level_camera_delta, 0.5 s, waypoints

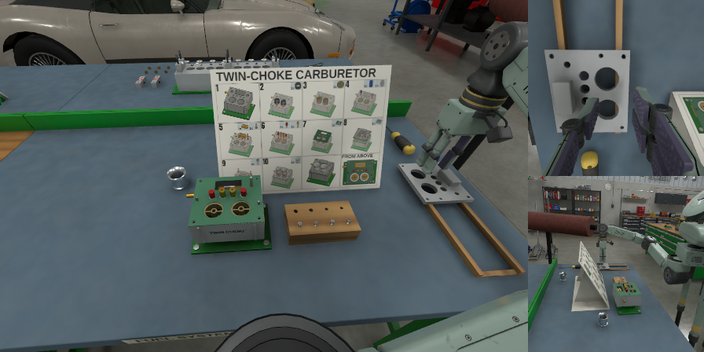R 408 357 407, -1 100 -1, -100 -1 -7, 38. Base. Head 13 45. Camera 1316, 0 70 71, 100 0 0

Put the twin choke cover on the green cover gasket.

R574521515501500499500 B500500500
